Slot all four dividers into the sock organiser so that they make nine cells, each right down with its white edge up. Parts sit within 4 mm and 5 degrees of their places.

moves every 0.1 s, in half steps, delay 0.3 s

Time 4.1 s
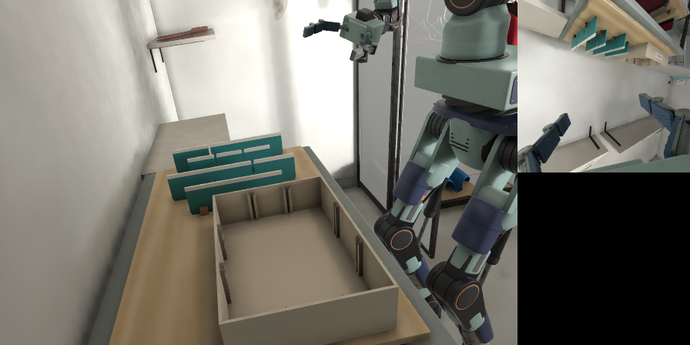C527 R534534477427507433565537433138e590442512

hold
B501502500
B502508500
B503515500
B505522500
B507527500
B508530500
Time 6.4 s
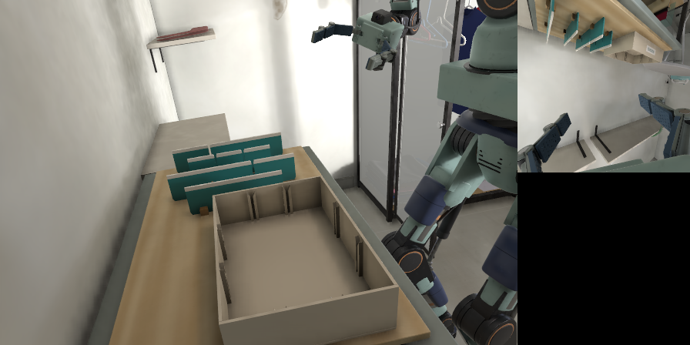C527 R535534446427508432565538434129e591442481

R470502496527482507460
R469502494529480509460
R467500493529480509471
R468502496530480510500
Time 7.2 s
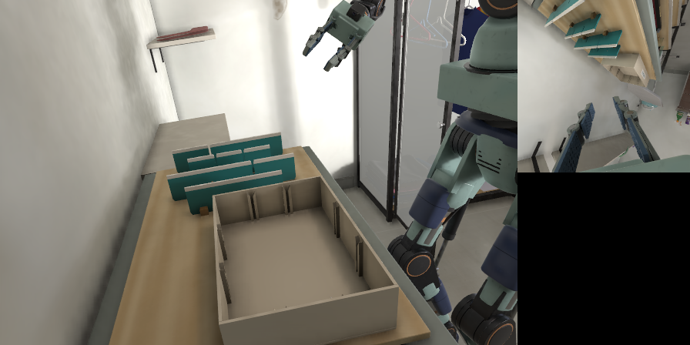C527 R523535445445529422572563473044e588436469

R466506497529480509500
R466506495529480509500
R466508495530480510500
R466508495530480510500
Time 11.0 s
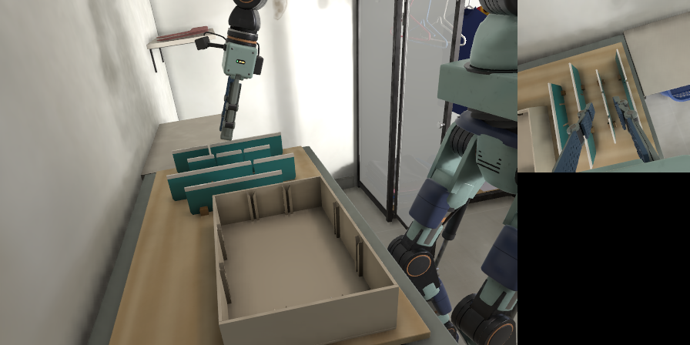C527 R468567439467594496487500599044e557445436

R496558501500500500484
R497544497
R499528498
R500512500
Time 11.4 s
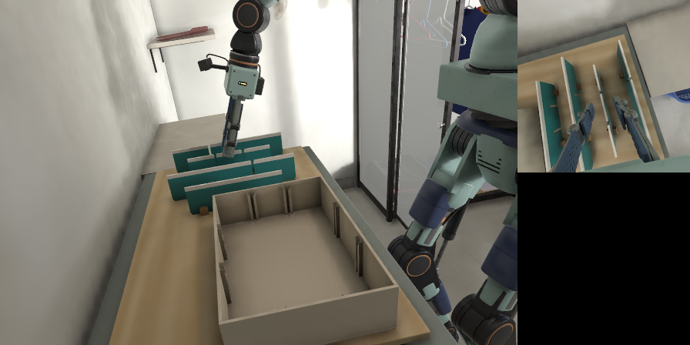C527 R467580439467594495486500599042e551451438

hold
hold
R500500500500500500472
hold
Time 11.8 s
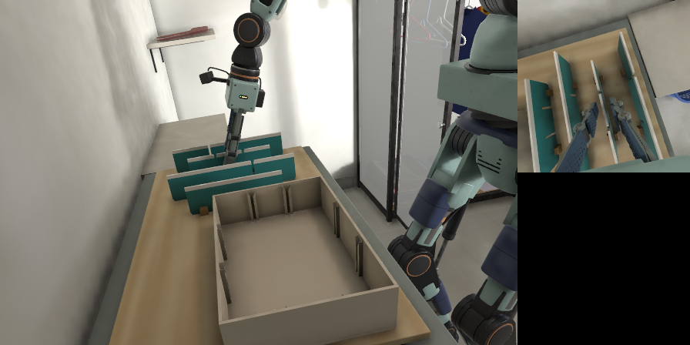C527 R466584439467594495487500599028e549453438

R498502499
hold
hold
hold
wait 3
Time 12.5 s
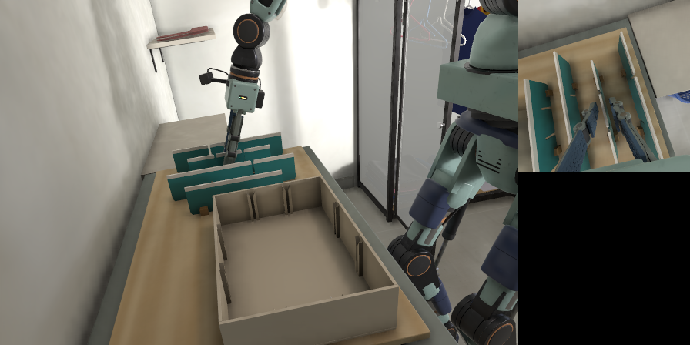C527 R466584439467594495487500599019e549453438

hold
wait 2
R502488501
R502470501
R499444502
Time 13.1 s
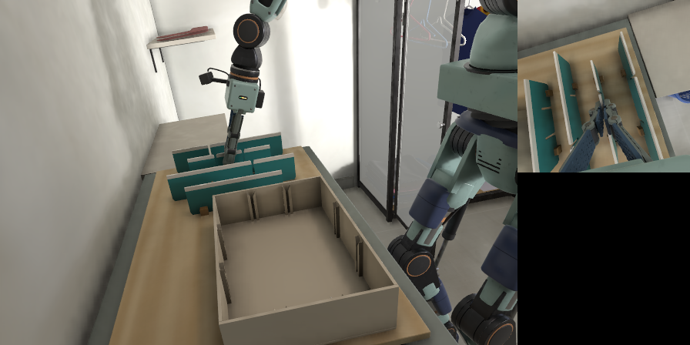C527 R466584439467594495487500599003e549453438

R501426498
R504418486
R510424470
R517446444
